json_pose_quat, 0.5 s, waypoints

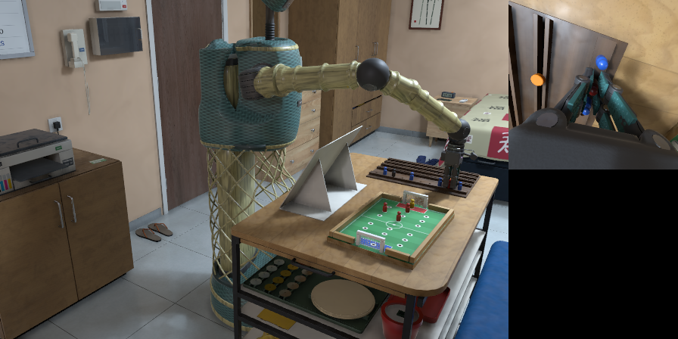R 886 -56 40, 0 0 -100, -22 -98 0, 11. Base. Camera 827 -1996 749, -37 86 -34, 92 39 -1
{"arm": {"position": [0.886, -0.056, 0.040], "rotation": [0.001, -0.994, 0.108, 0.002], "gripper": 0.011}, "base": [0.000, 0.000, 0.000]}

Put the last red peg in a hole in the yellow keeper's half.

{"arm": {"position": [0.884, -0.063, 0.066], "rotation": [0.001, -0.994, 0.108, 0.001], "gripper": 0.000}}
